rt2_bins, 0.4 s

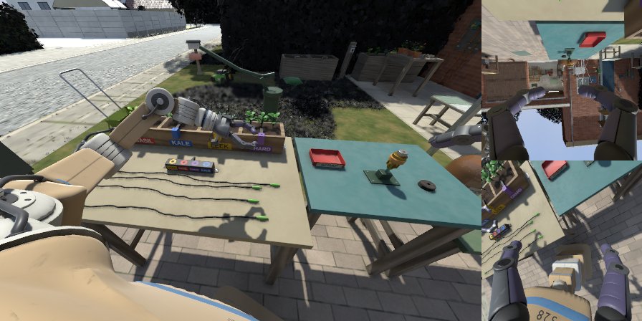R 359 -178 1218, 37 24 -90, -13 -94 -31, 126, tips 0 -74 146, 0 74 147. L 515 209 1052, 41 -82 -39, 89 45 0, 49, tips 0 33 131, 0 -33 132. Base. Head 29 42. Camera 96 41 1359, 65 35 -67, 48 -88 0

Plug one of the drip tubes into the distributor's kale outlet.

0 128 128 128 128 128 128 0 128 128 128 128 128 128 131 123 109 122 143 137 202 128 119 127 128 138 127 128 128 128 128 128
